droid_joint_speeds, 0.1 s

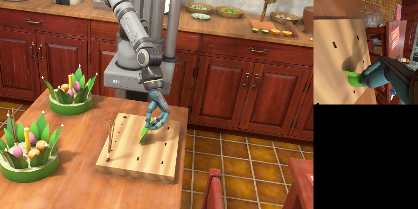R joints 23 41 52 99 -49 26 -57, 560 156 89, 58 -32 -75, 0 92 -40, 1, tips 13 30 105, 18 43 106, 3 44 105. Torso joints 513. Camera 1451 230 678, -87 -6 -49, -12 99 9

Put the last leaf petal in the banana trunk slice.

[0.10, -0.08, 0.17, -0.05, 0.14, 0.16, -0.11, 0.99, 0.000, 0.000, 0.000, 0.000, 0.000, 0.000, 0.000, 0.000, 0.000, 0.000]
